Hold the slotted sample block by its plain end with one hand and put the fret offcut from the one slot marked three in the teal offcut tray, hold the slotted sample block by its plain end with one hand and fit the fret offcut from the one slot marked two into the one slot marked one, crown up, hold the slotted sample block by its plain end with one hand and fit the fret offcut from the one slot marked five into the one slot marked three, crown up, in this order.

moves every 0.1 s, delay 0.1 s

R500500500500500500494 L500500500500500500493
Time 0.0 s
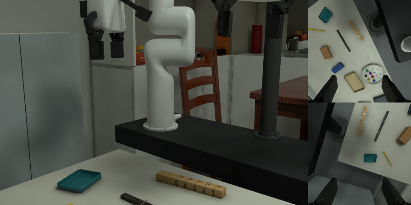C512 R474517450503600494466495406089e504447556 L540504397494600503593504536089e645451427

R502504499499500499500 L499504502501499500500
R505509498499501497489 L497509504502498501487
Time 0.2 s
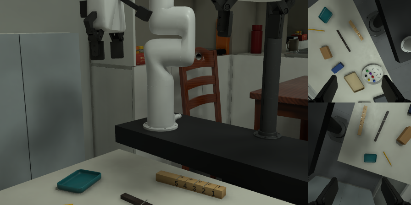C512 R475517450503600494466495406083e504447556 L540505397494600503593504536082e645451427

R511522496497502492500 L494523509504494503500
R518534492494504487493 L490537514506491505493
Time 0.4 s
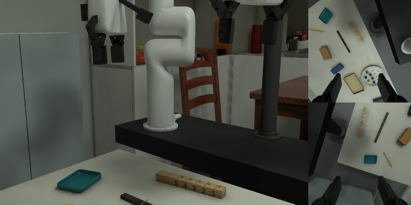C512 R476520449507599492465495406076e503447555 L539508398492600505592505539076e645451427

R524546490493505483500 L488549520509488506500
R526550488492506482493 L486554522510487506493
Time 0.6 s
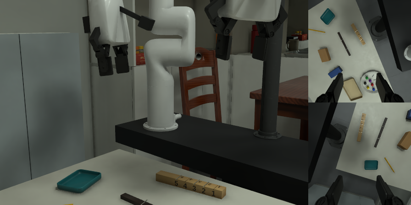C512 R481529447517598488462495408070e503447554 L536517402489599509589506546069e646451427

R527551488491506481500 L487554522510486507500
R527551489491506481493 L486554523509486507493
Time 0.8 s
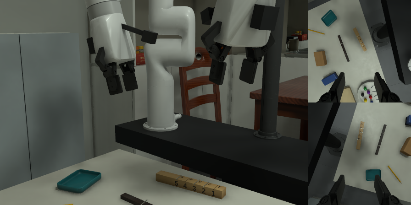C512 R486538445528594482458496409063e502447551 L534527406484598515584505554062e645451427

R526551489491506481500 L486554523509486508500
R527551489491506482494 L485555523510486508493
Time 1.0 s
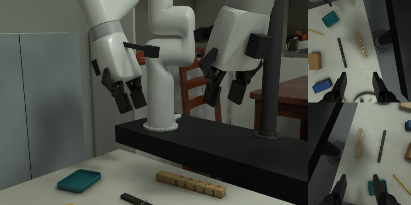C512 R491548442539589476454496411056e502447546 L531537411479596519579505562056e643450427

R526551489491506482500 L486555523510486508500
R527550489491506482493 L485554523510486508494e469496491
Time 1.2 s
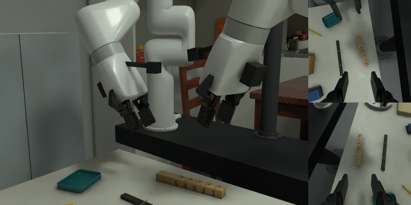C512 R496557440548582470450497413051e501448539 L528548415472593523572504569049e638449426

R522544490492506484500 L487552522509487507500
R517532492494505488500 L488546518508488506500
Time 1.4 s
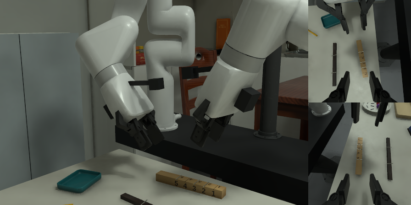C512 R501567438556575464447499415044e500451530 L525558419466590527566502575043e631448424

R511520494495503491500 L490540516507489506493
R507512496 L493532512505491505500e462501499
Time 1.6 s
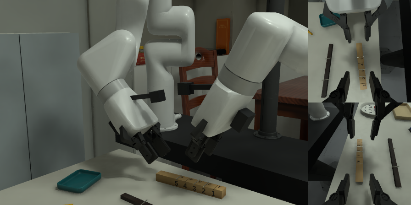C512 R503570437559571461445500416044e499452528 L524564422463588528562501579041e627448424

R503506499 L495523508503494504500
L497511503
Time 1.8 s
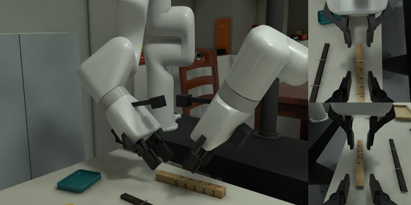C512 R504572437561568460445500417044e499453524 L522571424458586529557499582036e616448424

L498504501500498501500
hold
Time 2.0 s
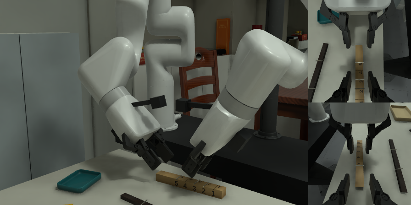C512 R504573437561568460445500417044e499453524 L522572425457585529556500583036e615448424

hold
hold
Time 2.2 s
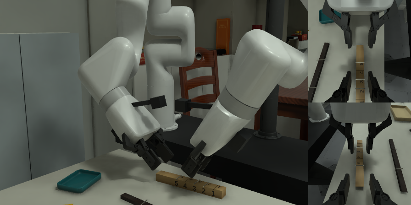C512 R504573437561568460445500417044e499453524 L522572424457585529555500583036e615449424

hold
R500502500500500500496 L501502500
R500506500500500500493 L501505500
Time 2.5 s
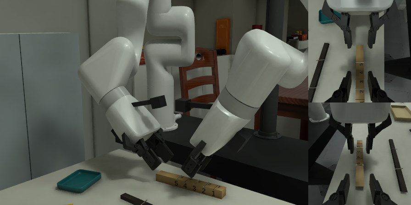C512 R504572437561568460445500417044e499453524 L522572425457585529555500583036e615449424

R500513499 L500510500
R500517499500500499497 L500513500
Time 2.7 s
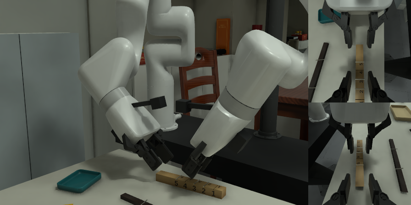C512 R504574437561569460445500417037e498454523 L522573425457585529555500583036e613449423

R500516500 L500513500
R500510500 L501509500
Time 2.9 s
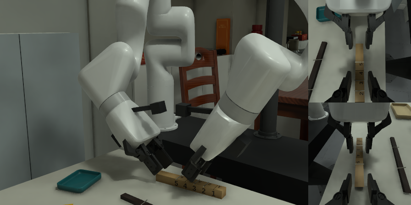C512 R504578437561568460445501417034e498456520 L522576424457585529555500583036e611450418

L500504501
R500502500
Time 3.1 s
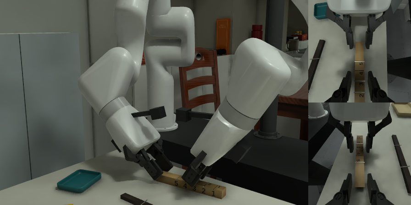C512 R504579436561568460445500417034e497456519 L522577425457585529555500583036e611451416

hold
R500500500500500501466
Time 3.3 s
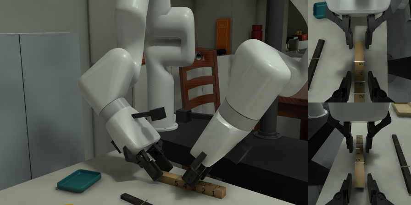C512 R504579436561568460445500417034e497456519 L522577425457585529555500583036e611451416

hold
hold
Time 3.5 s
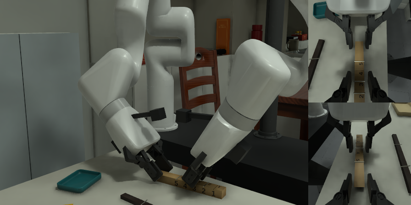C512 R504579436561568460445500417025e498456519 L522577425457585529555500583036e611451416

hold
hold
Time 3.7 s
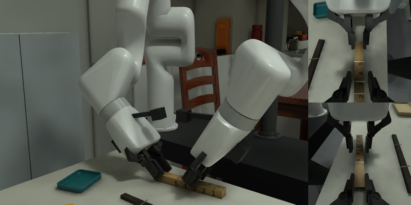C512 R504579436561568460445500417021e498456519 L522577425457585529555500583036e611451416

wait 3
L500500500500500500464
hold
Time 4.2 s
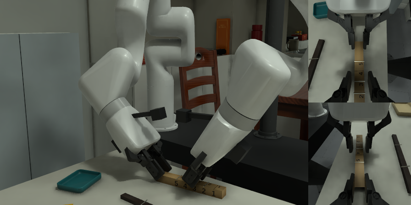C512 R504579436561568460445500417021e498456519 L522577425457585529555500583036e611451416

hold
hold
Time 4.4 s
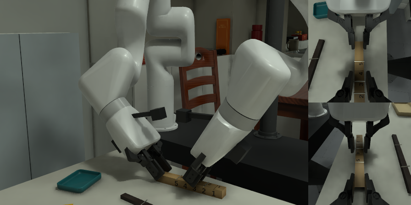C512 R504579436561568460445500417021e498456519 L522577425457585529555500583024e611451416

L500498500
L500495500e501495515
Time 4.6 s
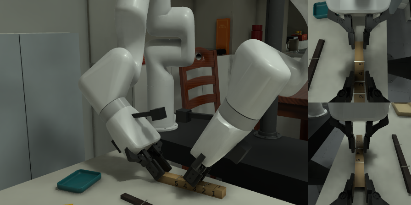C512 R504579436561568460445500417021e498456519 L522577425457585529555500583024e611451416

L498491499
L495488498
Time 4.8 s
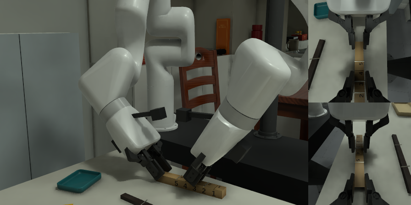C512 R504579436561568460445500417021e498456519 L522576425457585529555500583024e611450421

L486487493501503500500
L472488487501507501500
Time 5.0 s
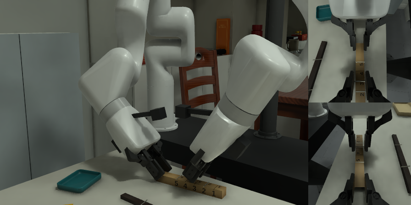C512 R504579436561568460445500417021e498456519 L521574424457586528555500583024e611449425

L458490481502509501500
L449492481502511501500
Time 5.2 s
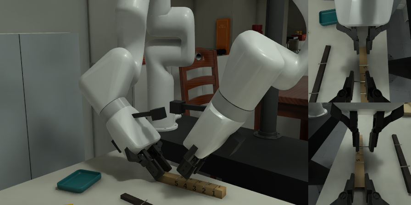C512 R504579437561568460445500417021e498456519 L515571421458585532560500580024e609451418

L445494485502512502500e471521463
L443496490501513502500
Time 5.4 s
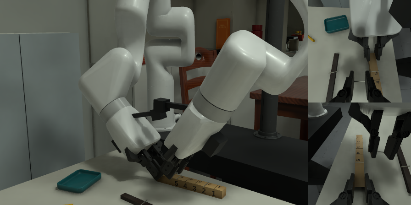C512 R504579437561568460445500417021e498456519 L504570418460584536566499575024e604455410

L442498497501513502500
L442501504501514502500e464534471
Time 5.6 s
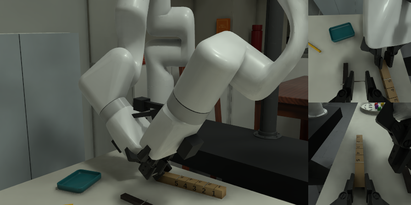C512 R504579437561568460445500417021e498456519 L496569416462583540571499571024e600458407

L444504511502513503500e464540470
L444507517502513503500e463545473
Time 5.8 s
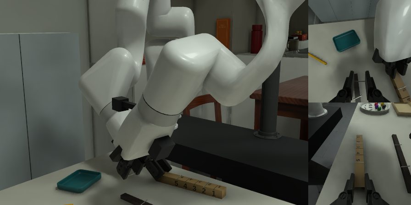C512 R504579436561568460445500417021e498456519 L482570417466583545579499562024e589468399

L447508523502512502500e463546481
L451509528502511502500e464548488
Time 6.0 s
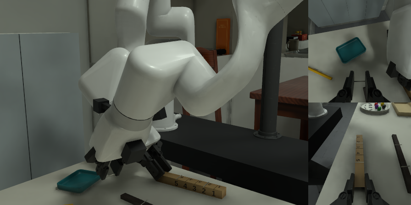C512 R504579436561568460445500417021e498456519 L474571420468582548582499557024e586472397

L462509524501509502500e471541494
L474507517501506502500
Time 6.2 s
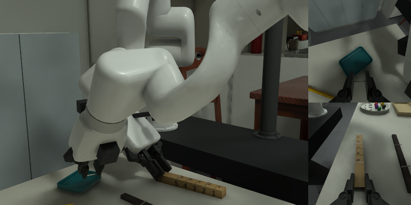C512 R504579436561568460445500417021e498456519 L463573426472581552587499548024e575486394

L486502509
hold
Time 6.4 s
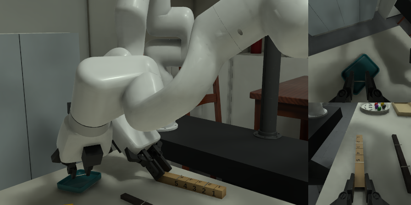C512 R504579436561568460445500417021e498456519 L458575429473580554589500545024e573489394

hold
hold
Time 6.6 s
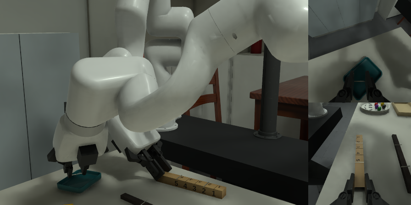C512 R504579436561568460445500417021e498456519 L457575430473580554589500545024e573489394

hold
hold
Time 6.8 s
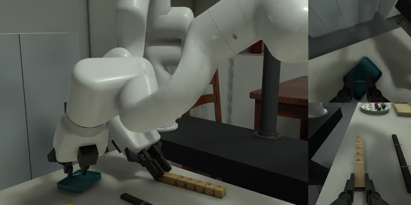C512 R504579436561568460445500417021e498456519 L458575430473580554589500545024e573489394

hold
L500502500
L500504500e500506497
L500509500e499510495
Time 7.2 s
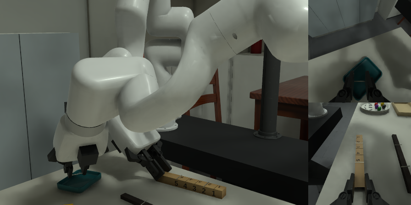C512 R504579436561568460445500417021e498456519 L458575430473580554589500545024e573490394

L499512500e498512494
L499510500
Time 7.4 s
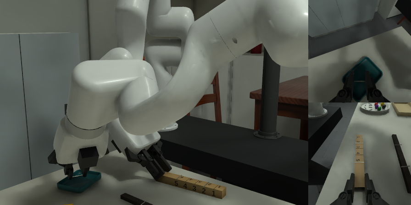C512 R504579436561568460445500417021e498456519 L458577429473580553589500545024e573492393

L499507501500500500510
L499502500500500500507
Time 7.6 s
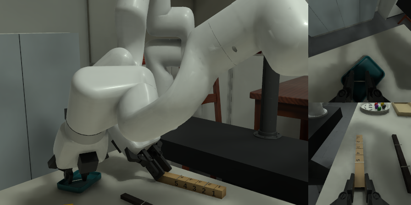C512 R504579436561568460445500417021e498456519 L457579430473580554589500545024e572493392

L500502500
hold
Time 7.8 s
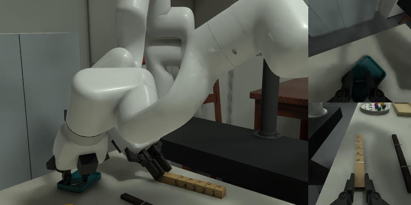C512 R504579436561568460445500417021e498456519 L457579430473580554589500545031e572493392

hold
hold
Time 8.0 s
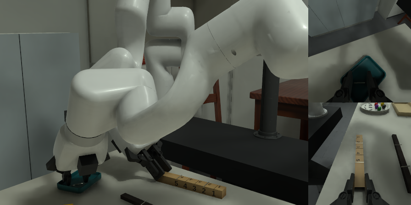C512 R504579436561568460445500417021e498456519 L457579430473580554589500545031e572493392

L500495500
L500490500
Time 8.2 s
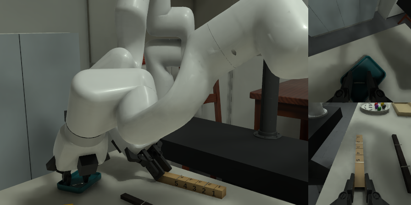C512 R504579436561568460445500417021e498456519 L457579430473580554589500545031e572493392

L501486499
L505487497500499500500
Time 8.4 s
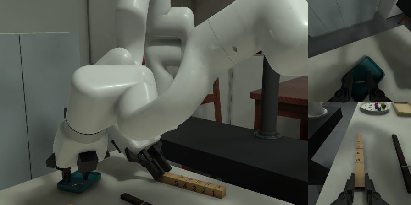C512 R504579436561568460445500417021e498456519 L457576430473580554589500545031e573492392

L516488489499496499500
L528488481499493499500
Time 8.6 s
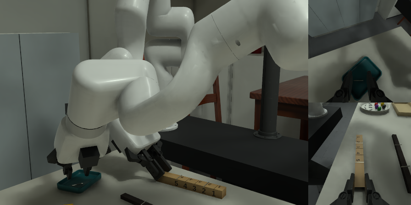C512 R504579436561568460445500417021e498456519 L460574428472580553588500547031e575489391

L542489477499491499500e539466491
L551491478499489499503
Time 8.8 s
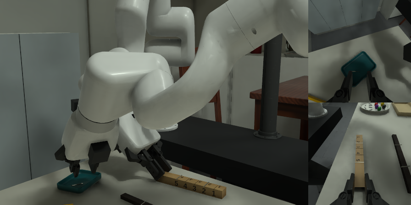C512 R504579436561568460445500417021e498456519 L467572423470581550585500552031e583483389

L555491483498488498500
L557494489498488498500
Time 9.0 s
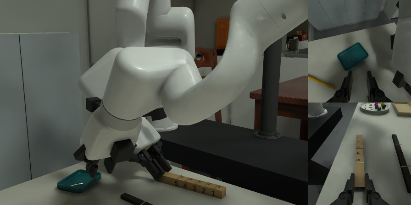C512 R504579436561568460445500417021e498456519 L478570420466582547581500559034e592475389

L558497494498488498500
L559499498499488498500
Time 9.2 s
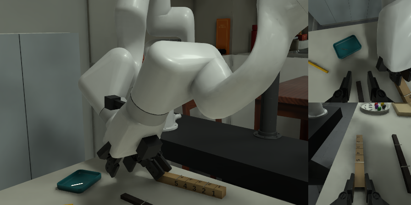C512 R504579436561568460445500417021e498456519 L489569418463583542575500566034e601469391

L559501502499488498500
L558504505499488498500
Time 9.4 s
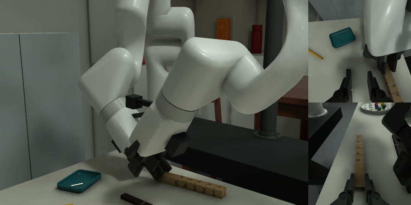C512 R504579436561568460445500417021e498456519 L500569418461584538570500572034e610463394

L559507506498488498500
L556509508498489498500
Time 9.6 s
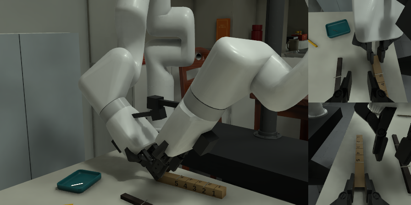C512 R504579436561568460445500417021e498456519 L509569419459584535565500576034e614461396

L549509506499490498500
L537509505500492498500
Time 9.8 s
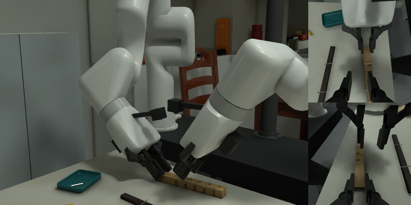C512 R504579436561568460445500417021e498456519 L522572421458586529558500582034e624456402

L521510502
L508512501500499500500
